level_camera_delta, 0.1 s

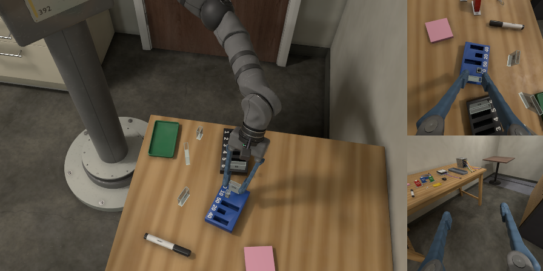R -786 904 413, 46 37 -81, -84 -13 -53, 124. L 76 1040 489, -23 86 -45, -89 0 45, 32. Camera 1103, -1 85 53, 100 1 0

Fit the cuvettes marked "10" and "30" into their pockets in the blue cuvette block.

L500506500500500500494
